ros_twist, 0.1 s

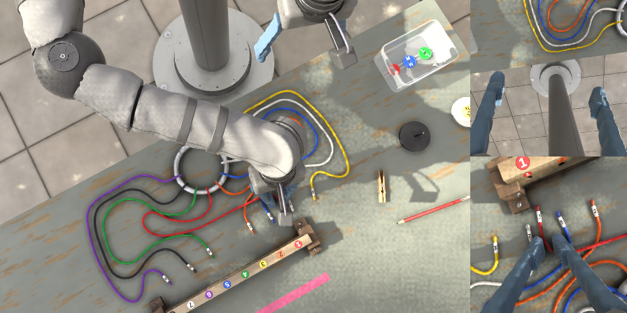R 639 87 19, 31 4 -95, 13 -99 0, 13. L 387 151 229, 0 0 -100, 3 -100 0, 124. Camera 647 -3 877, -13 2 -99, 16 99 0

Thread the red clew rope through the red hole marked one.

right_twist: {linear: {x: 0.002, y: -0.004, z: -0.004}, angular: {x: -0.09, y: 0.66, z: -0.10}}
right_gripper: {position: 0.013}
left_twist: {linear: {x: 0.000, y: 0.000, z: 0.000}, angular: {x: 0.00, y: 0.00, z: 0.00}}
left_gripper: {position: 0.124}
